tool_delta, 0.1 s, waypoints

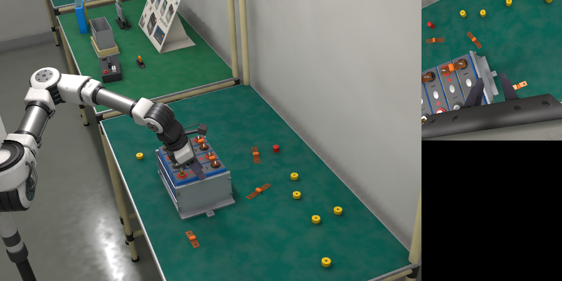R -115 983 1276, 40 91 8, 22 -1 -98, 37. Base. Camera 1160, -5 57 82, 100 8 0

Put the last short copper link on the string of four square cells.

R483520506514495469500
